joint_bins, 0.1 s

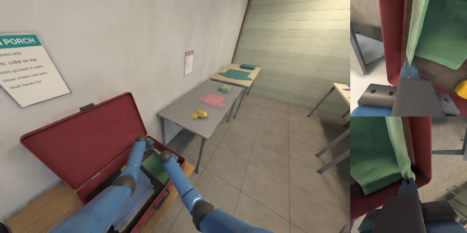R joints -33 25 69 -23 -85 -20, 579 1 114, 33 -25 -91, 73 -55 41, 6. L joints 1 36 50 10 -62 -133, 726 197 112, 40 -15 -90, -69 59 -41, 4. Torso joints 741. Base. Head 0 38. Camera 117 1 921, 79 0 -61, 0 -100 0

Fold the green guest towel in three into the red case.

125 126 128 127 128 132 17 130 123 134 129 127 126 5 128 128 128 128 128 128
